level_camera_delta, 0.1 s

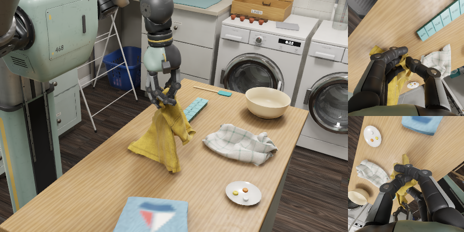R 7 447 859, 14 99 -4, -97 13 -22, 0, tips 0 6 141, 23 -14 139, 0 20 152, -23 -14 139. L 0 548 1121, 14 99 -4, 93 -12 36, 1, tips 0 6 142, 23 -5 144, 0 -13 147, -23 -7 145. Base. Camera 708, 3 50 87, 100 -6 0

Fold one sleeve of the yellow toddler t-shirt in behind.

R495483492499507495500t500520483i500500500m500463484r500499499 L507475497501508495499t500494498i500500500m500509497r500501500 B500500500
